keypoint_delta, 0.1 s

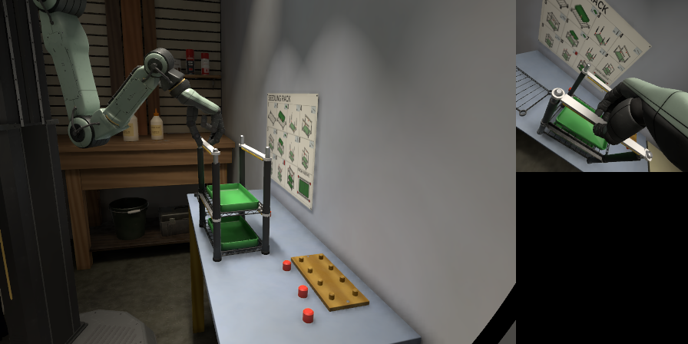R -163 146 1031, 2 100 0, 94 -2 33, 13, tips 20 40 148, 30 72 149, 9 72 149, -13 51 67. Base. Camera 476, 0 23 97, 100 -2 0

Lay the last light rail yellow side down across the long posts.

R500514500512500504488500496t502525490i498486495m498487494r500500500 B500500500
